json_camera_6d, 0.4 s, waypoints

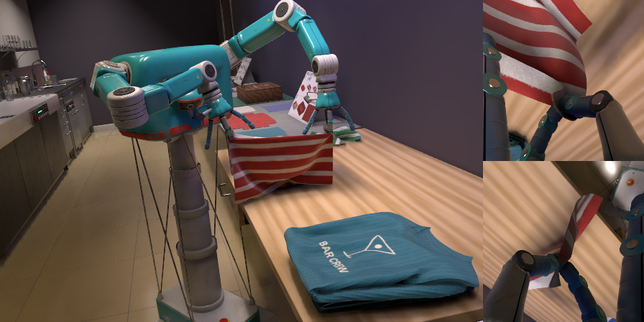R -34 -79 1389, 41 89 22, -16 -17 97, 0, tips 0 -7 120, 83 0 119, 0 3 119, -75 0 122. L 295 -103 1454, 11 97 20, 8 -21 98, 0, tips 0 3 118, 83 0 119, 0 -5 120, -75 0 122. Base. Camera 1357, -11 -95 -29
{"right": {"position": [-0.034, -0.079, 1.389], "rotation": [-0.900, 0.430, -0.068, -0.155, -0.172, 0.973], "gripper": 0.000, "thumb": [0.000, -0.007, 0.120], "index": [0.083, 0.000, 0.119], "middle": [0.000, 0.003, 0.119], "ring": [-0.075, 0.000, 0.122]}, "left": {"position": [0.295, -0.103, 1.454], "rotation": [-0.990, 0.093, 0.103, 0.082, -0.206, 0.975], "gripper": 0.000, "thumb": [0.000, 0.003, 0.118], "index": [0.083, 0.000, 0.119], "middle": [0.000, -0.005, 0.120], "ring": [-0.075, 0.000, 0.122]}, "base": [0.000, 0.000, 0.000]}

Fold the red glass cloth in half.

{"right": {"position": [-0.024, -0.040, 1.355], "rotation": [-0.901, 0.428, -0.069, -0.154, -0.167, 0.974], "gripper": 0.000, "thumb": [0.000, 0.016, 0.102], "index": [0.085, 0.000, 0.117], "middle": [0.000, -0.025, 0.091], "ring": [-0.075, 0.000, 0.122]}, "left": {"position": [0.306, -0.066, 1.421], "rotation": [-0.990, 0.096, 0.102, 0.081, -0.200, 0.977], "gripper": 0.000, "thumb": [0.000, -0.014, 0.103], "index": [0.085, 0.000, 0.117], "middle": [0.000, 0.025, 0.091], "ring": [-0.075, 0.000, 0.122]}, "base": [0.000, 0.000, 0.001]}
